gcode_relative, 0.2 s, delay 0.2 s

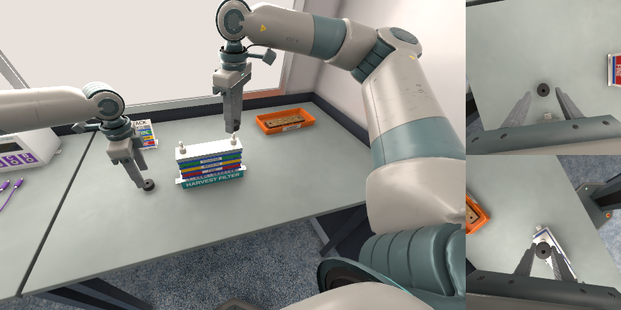R 545 -243 209, 0 0 -100, -61 80 0, 38. L 605 57 66, 0 0 -100, 98 -19 0, 64. Base. Head -26 43. Camera 130 -38 519, 65 -32 -69, -44 -90 0

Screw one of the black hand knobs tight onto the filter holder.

T1 G91 G1 X-0.6 Y0.0 Z-3.3 A0.0 B0.0 C0.0 S28.7
